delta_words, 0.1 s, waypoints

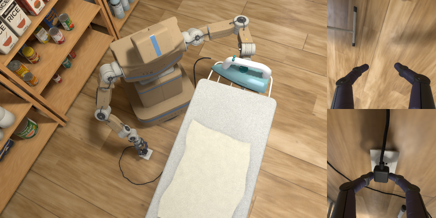R -350 1937 494, 21 94 -26, 43 14 89, 31, tips 0 -25 146, 0 22 146. L 349 1572 816, 2 96 -28, 8 27 96, 60, tips 0 39 146, 0 -38 147. Camera 2013, -10 91 39, 99 10 0

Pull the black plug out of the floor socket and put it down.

R away 2 close 15t500519493i500471488 L left 1 tipaway 0 close 1t500500500i500500500
